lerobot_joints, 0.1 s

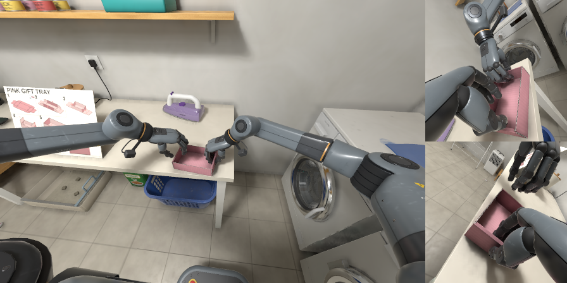R joints 66 42 -71 80 -76 52 134, 529 44 32, 0 0 -100, 7 100 0, 1, tips 17 41 122, 25 58 124, 6 58 123, -14 58 120. L joints 66 96 -87 113 -41 29 112, 498 193 101, 13 -13 -98, -45 88 -17, 31, tips 16 -23 123, 26 -71 125, 6 -71 124, -15 -71 121. Torso joints 578. Base. Camera 131 9 536, 71 8 -70, 11 -99 0
{"right_j1.pos": 66.1, "right_j2.pos": 41.7, "right_j3.pos": -71.4, "right_j4.pos": 80.0, "right_j5.pos": -75.8, "right_j6.pos": 52.1, "right_j7.pos": 133.6, "right_grip.pos": 1, "right_thumb_x.pos": 17.0, "right_thumb_y.pos": 40.7, "right_thumb_z.pos": 121.9, "right_index_x.pos": 24.5, "right_index_y.pos": 58.3, "right_index_z.pos": 123.9, "right_middle_x.pos": 5.6, "right_middle_y.pos": 58.0, "right_middle_z.pos": 123.2, "right_ring_x.pos": -13.6, "right_ring_y.pos": 57.9, "right_ring_z.pos": 120.3, "left_j1.pos": 66.0, "left_j2.pos": 96.1, "left_j3.pos": -86.6, "left_j4.pos": 113.5, "left_j5.pos": -40.6, "left_j6.pos": 28.9, "left_j7.pos": 112.2, "left_grip.pos": 33, "left_thumb_x.pos": 16.4, "left_thumb_y.pos": -23.1, "left_thumb_z.pos": 123.2, "left_index_x.pos": 25.7, "left_index_y.pos": -70.8, "left_index_z.pos": 125.2, "left_middle_x.pos": 5.6, "left_middle_y.pos": -71.1, "left_middle_z.pos": 124.0, "left_ring_x.pos": -14.7, "left_ring_y.pos": -70.7, "left_ring_z.pos": 120.8, "t1.pos": 577.6, "forward.pos": 0.0, "left.pos": 0.0, "turn_left.pos": 0.0}

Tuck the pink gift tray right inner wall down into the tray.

{"right_j1.pos": 67.2, "right_j2.pos": 37.5, "right_j3.pos": -71.4, "right_j4.pos": 73.7, "right_j5.pos": -75.1, "right_j6.pos": 52.9, "right_j7.pos": 131.4, "right_grip.pos": 0, "right_thumb_x.pos": 19.4, "right_thumb_y.pos": 56.8, "right_thumb_z.pos": 115.0, "right_index_x.pos": 23.5, "right_index_y.pos": 48.2, "right_index_z.pos": 120.8, "right_middle_x.pos": 5.6, "right_middle_y.pos": 53.0, "right_middle_z.pos": 121.2, "right_ring_x.pos": -13.6, "right_ring_y.pos": 56.4, "right_ring_z.pos": 120.3, "left_j1.pos": 60.6, "left_j2.pos": 98.5, "left_j3.pos": -86.2, "left_j4.pos": 121.1, "left_j5.pos": -36.3, "left_j6.pos": 12.9, "left_j7.pos": 113.7, "left_grip.pos": 33, "left_thumb_x.pos": 16.5, "left_thumb_y.pos": -23.4, "left_thumb_z.pos": 123.2, "left_index_x.pos": 25.6, "left_index_y.pos": -71.5, "left_index_z.pos": 125.2, "left_middle_x.pos": 5.6, "left_middle_y.pos": -71.1, "left_middle_z.pos": 124.0, "left_ring_x.pos": -14.5, "left_ring_y.pos": -70.7, "left_ring_z.pos": 120.8, "t1.pos": 577.4, "forward.pos": 0.0, "left.pos": 0.0, "turn_left.pos": 0.0}
